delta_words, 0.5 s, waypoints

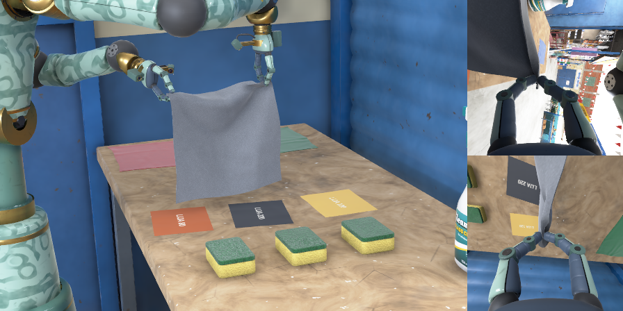R 50 299 1572, 0 100 0, -46 0 89, 0, tips 0 -8 95, 0 3 94. L -134 291 1493, 62 28 -73, 14 -96 -26, 0, tips 0 -3 95, 0 -14 96. Camera 1417, -1 28 96, 100 4 0

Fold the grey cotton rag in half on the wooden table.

R away 1 tipaway 0t500506497i500493496 L right 0t500497498i500506498
